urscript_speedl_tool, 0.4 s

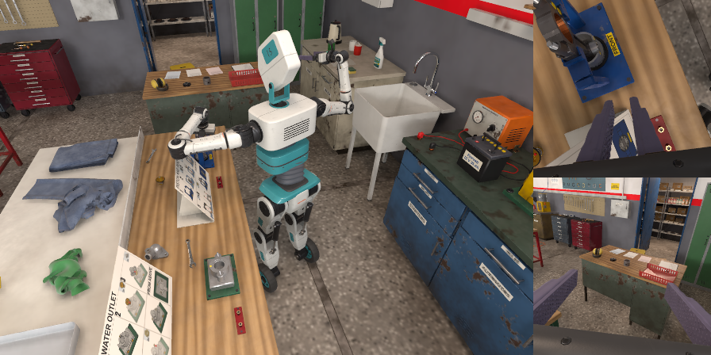R 245 671 2060, -66 19 72, 74 6 66, 128. L -385 1052 1626, -5 98 22, 100 6 -3, 24. Base. Camera 1235, -1 62 78, 100 2 0

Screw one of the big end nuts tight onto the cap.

speedl(in_tool([0.000, 0.000, 0.000, 0.00, 0.00, 0.00]), a=5) # right
rq_move(0) # right
speedl(in_tool([-0.151, 0.102, 0.129, -0.10, -0.28, 0.30]), a=5) # left
rq_move(208) # left
set_base([0.000, 0.000, 0.000])
